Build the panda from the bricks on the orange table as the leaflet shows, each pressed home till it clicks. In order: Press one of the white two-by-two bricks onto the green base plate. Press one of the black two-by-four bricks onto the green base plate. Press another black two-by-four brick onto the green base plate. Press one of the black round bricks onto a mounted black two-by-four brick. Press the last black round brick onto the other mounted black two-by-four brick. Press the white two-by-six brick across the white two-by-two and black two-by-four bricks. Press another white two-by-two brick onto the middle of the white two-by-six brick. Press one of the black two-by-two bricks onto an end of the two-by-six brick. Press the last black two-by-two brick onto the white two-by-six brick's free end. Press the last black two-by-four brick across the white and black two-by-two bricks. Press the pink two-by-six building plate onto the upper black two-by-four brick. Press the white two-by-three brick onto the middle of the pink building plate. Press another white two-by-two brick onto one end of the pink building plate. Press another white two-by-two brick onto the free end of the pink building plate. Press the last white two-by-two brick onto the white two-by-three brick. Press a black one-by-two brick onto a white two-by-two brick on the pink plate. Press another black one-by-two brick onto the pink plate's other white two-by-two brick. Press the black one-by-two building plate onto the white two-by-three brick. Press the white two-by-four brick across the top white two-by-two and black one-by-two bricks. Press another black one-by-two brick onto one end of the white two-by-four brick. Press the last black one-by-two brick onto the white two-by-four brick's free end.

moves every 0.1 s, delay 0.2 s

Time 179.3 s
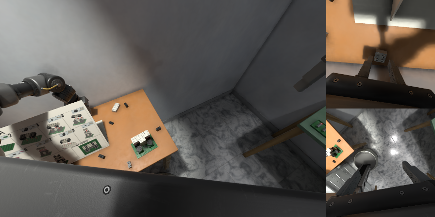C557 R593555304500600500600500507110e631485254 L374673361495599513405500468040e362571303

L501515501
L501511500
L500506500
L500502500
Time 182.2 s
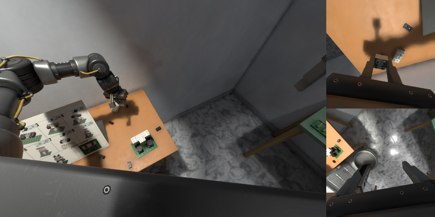C557 R593555304500600500600500507110e631485253 L439653362502599514402500518030e386566325

L533486453499525500500e513483510
L531488451499525500500e515486510
L529491449499524500500e519489511
L527494448499523500500e524491512
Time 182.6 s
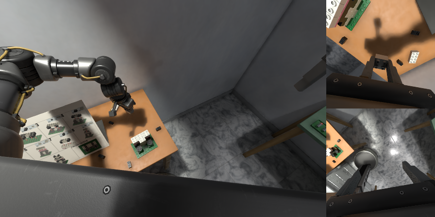C557 R593555304500600500600500507110e631485253 L453648345507599513414500550030e390560328

L524497449499522500500e528490513
L522499452500520500500e532497512
L518504457499517500500e529506509
L514508465499514500500e525512506
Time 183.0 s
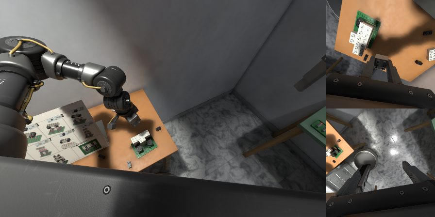C557 R593555304500600500600500507110e631485253 L463645325510599510433500574030e400556333

L509512477499509500500
L505515486500505500500
L502511494500502500500
L501507498
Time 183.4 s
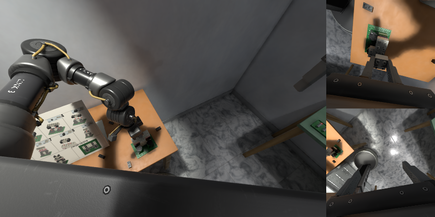C557 R593555304500600500600500507110e631485254 L468649312512599507447500585030e410560336

hold
hold
hold
L500502500
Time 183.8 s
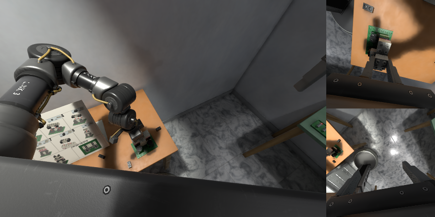C557 R593555304500600500600500507110e631485253 L469651312512599507448500585030e411563336

L499503500
L498503499
L498501499
L499500500
L501500501
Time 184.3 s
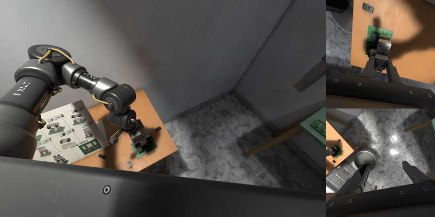C557 R593555304500600500600500507110e631485253 L468652312512599507448500585030e410564335

L501500500
L500501498
L500505498
L500509500
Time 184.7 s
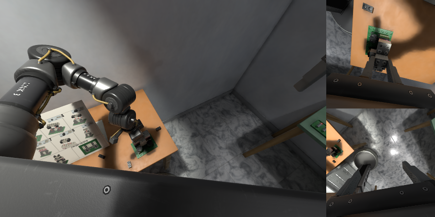C557 R593555304500600500600500507110e631485254 L468652312512599507448500585030e411564335

L500509500
L499507500
hold
hold
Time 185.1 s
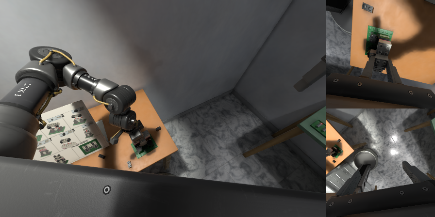C557 R593555304500600500600500507110e631485254 L468653312512599508448500585030e410565336

L500504500
L500501500500500500510
L500500500
hold
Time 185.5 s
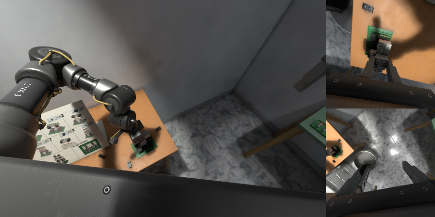C557 R593555304500600500600500507110e631485254 L468653312512599508448500585030e410565335

hold
L500498500
L500489500
L501480501500501500500e507473506
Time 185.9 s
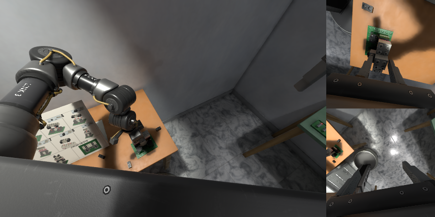C557 R593555304500600500600500507110e631485253 L468653311512599508448500585040e411565335

L506476507500506500500e510462507
L513479513499513501500
L519490518499522502500
L521502521499529503500
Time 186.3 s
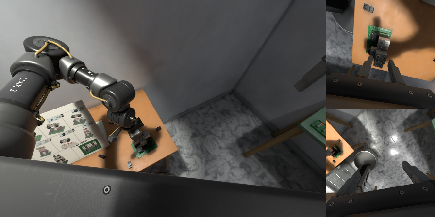C557 R593555304500600500600500507110e631485253 L469647312512599507450500587040e413556337

L521511522499533503500
L522513523499534503500
L522515523500535503500
L521516522501535503500
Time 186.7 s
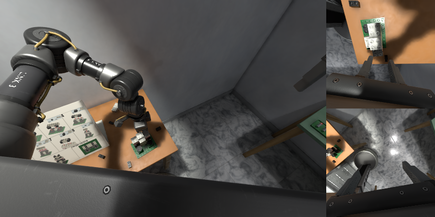C557 R593555304500600500600500507110e631485253 L477646320510599502483500599040e417553338

L518519520501535503500
L517522518501534502500
L514526515502534502500
L510529512502534502500
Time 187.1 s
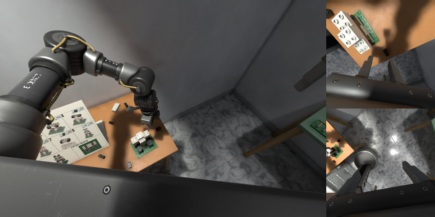C557 R593555304500600500600500507110e631485253 L485653329506600498531500595040e428556339

L507532509503534502500
L505532506503532502500
L502527503502525501500
L500521502501518501500
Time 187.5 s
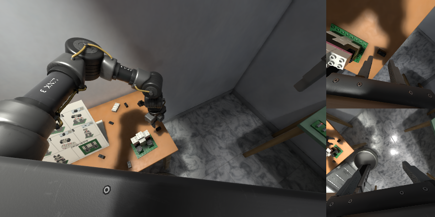C557 R593555304500600500600500507110e631485253 L490664334502600498570500571040e437562338

L500512501501509500500
hold
hold
hold
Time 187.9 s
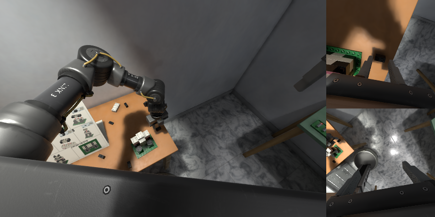C557 R593555304500600500600500507110e631485253 L490673335500600499587501550040e442566337

L500507500
L500515499
L499518499500501500500
L499515500
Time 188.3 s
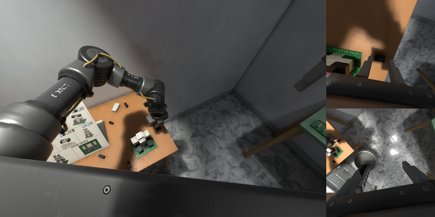C557 R593555304500600500600500507110e631485254 L491674335500600500587500550040e442567337

L500511500
L500507499e503503499
L500503499
hold
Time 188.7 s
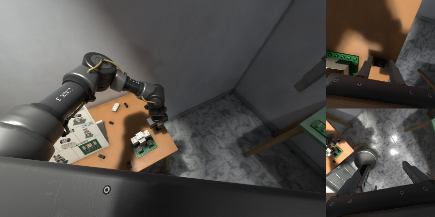C557 R593555304500600500600500507110e631485253 L490680335500600500587500549040e443572336

hold
L500500500500500500460
hold
hold
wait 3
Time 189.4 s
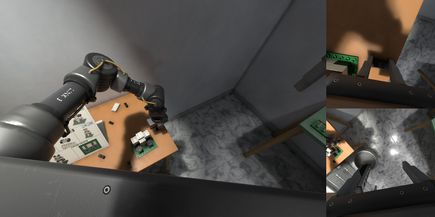C557 R593555304500600500600500507110e631485253 L490681335500600500587500549040e443572336

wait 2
L500495500
L500486500
L500475500500502500500
L499468499500507500500
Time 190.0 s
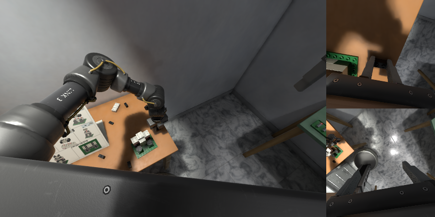C557 R593555304500600500600500507110e631485253 L490680334500600500587500549030e443571336

L499465498500515500500
L497467498500524500500
L496470496500530500500e499469504
L495473494500533500500e499469503
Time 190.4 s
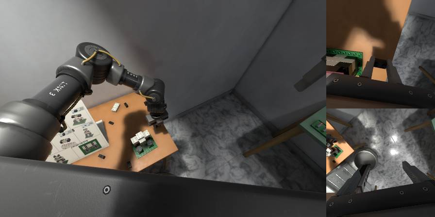C557 R593555304500600500600500507110e631485253 L490669334500600500591500541030e441563338

L493474491500533500500e498470502
L491475489499533501500
L488478486499532501500
L486481483500533500500
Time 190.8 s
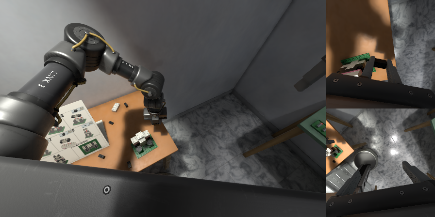C557 R593555304500600500600500507110e631485253 L488658332501600501600499499030e440550339

L485484481500533500500
L484486480500533500500
L484487480499532500500
L484488479499532500500e492485499
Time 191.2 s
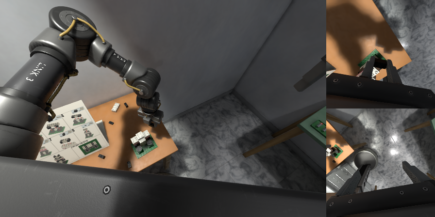C557 R593555304500600500600500507110e631485253 L483650326500600501589500455030e437542340

L486493482500528500500e496489499
L489500486500522500500
L493503491500513501500
L497503496499506501500
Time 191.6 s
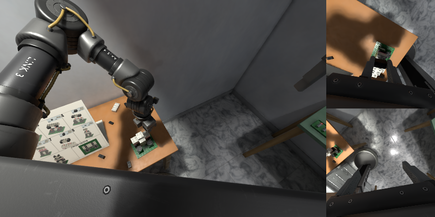C557 R593555304500600500600500507110e631485253 L477645318501600500563500422030e435537339

L499501499
L500500500500500500500
hold
hold
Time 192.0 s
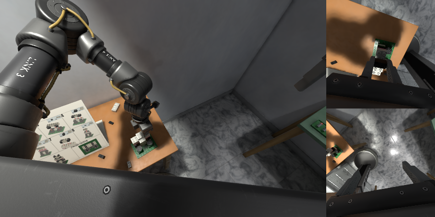C557 R593555304500600500600500507110e631485253 L475646316500600500553500415030e434537339

L500508500e496514501
L500515500e491525502
L499517499
L498513500
